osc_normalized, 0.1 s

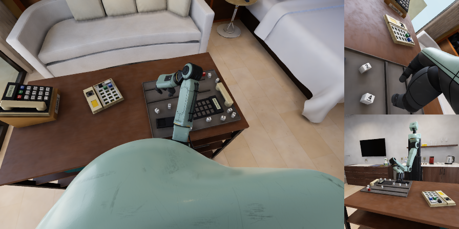R 598 -168 890, 18 -6 -98, 61 79 7, 19, tips 19 30 148, 20 83 150, 8 52 89, -13 48 80. Base. Head -20 60. Camera 92 -23 1567, 46 -17 -87, -35 -94 0

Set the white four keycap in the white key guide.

[-0.087, -0.004, -0.033, -0.017, -0.001, 0.070, 0.67, 0.000, 0.000, 0.000, 0.000, 0.000, 0.000, 0.000, 0.000, 0.000, 0.000, 0.000, 0.000, 0.000, 0.000, 0.000, 0.000, 0.000]
